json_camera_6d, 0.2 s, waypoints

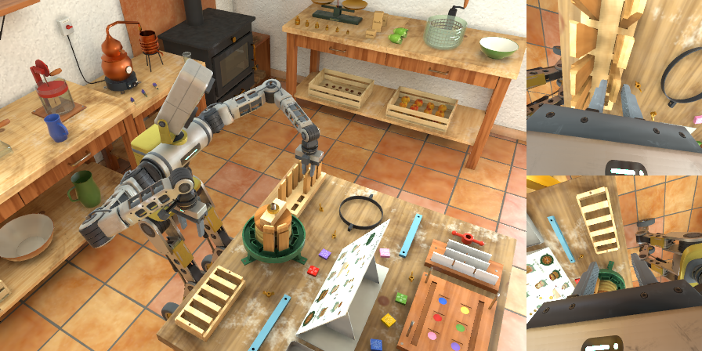R -226 170 1332, 3 74 67, -86 -32 39, 58. L 197 -14 1823, 3 75 66, 86 32 -40, 26. Base. Camera 1358, -3 -75 -67
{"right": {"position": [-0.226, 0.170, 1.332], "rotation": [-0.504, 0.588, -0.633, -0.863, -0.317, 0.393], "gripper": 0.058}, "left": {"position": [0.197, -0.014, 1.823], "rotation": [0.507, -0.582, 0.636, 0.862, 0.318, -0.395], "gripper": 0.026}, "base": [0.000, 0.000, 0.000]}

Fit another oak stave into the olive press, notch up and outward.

{"right": {"position": [-0.226, 0.170, 1.332], "rotation": [-0.509, 0.582, -0.634, -0.860, -0.320, 0.398], "gripper": 0.058}, "left": {"position": [0.197, -0.022, 1.817], "rotation": [0.507, -0.582, 0.636, 0.861, 0.318, -0.396], "gripper": 0.000}, "base": [0.000, 0.000, 0.000]}
